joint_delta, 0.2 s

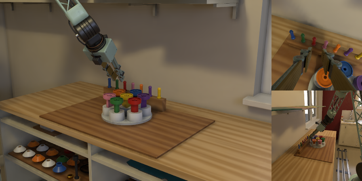R joints 53 21 125 74 39 -127, 597 -421 1051, 67 12 -74, 19 -98 1, 32. Torso joints 43. Base. Camera -573 -1493 1423, 75 61 -27, 63 -78 0

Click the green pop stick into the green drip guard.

R467511516556514442500
